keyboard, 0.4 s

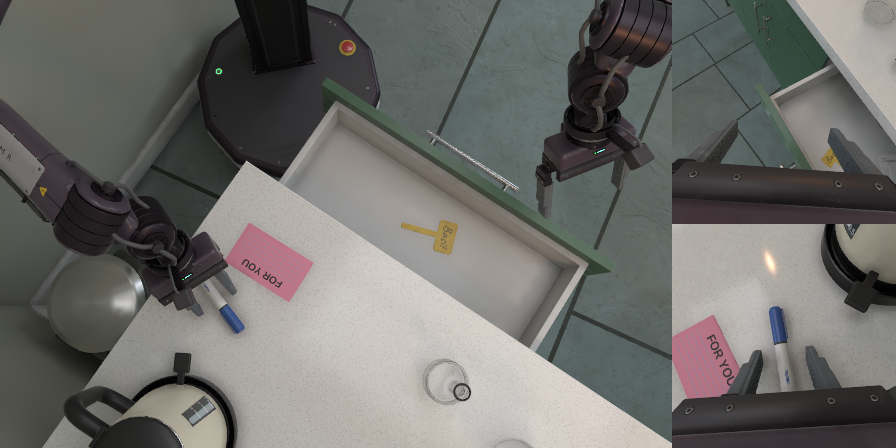R -194 978 23, 27 87 -42, -84 0 -54, 51. L 367 887 173, 21 82 -53, -93 0 -37, 110. Camera 1913, 0 99 14, 100 0 0

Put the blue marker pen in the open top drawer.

R> d1 f5 s1 x40
